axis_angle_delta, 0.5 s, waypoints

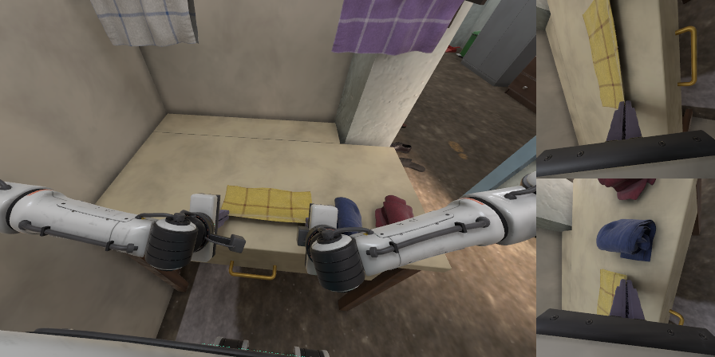R 422 -78 803, 65 0 -76, -76 1 -65, 2. L 425 158 803, 64 -1 -76, -76 1 -64, 2. Base. Head 6 49. Camera 148 8 1286, 66 7 -75, 10 -100 0

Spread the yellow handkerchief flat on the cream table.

right position: -0.4 -0.1 0.4; rotation: -0.57 0.51 0.64 0.3; gripper: 2.4
left position: -0.4 0.0 0.4; rotation: -0.04 0.09 1.00 0.5; gripper: 2.4
base: 0.0 0.0 0.0
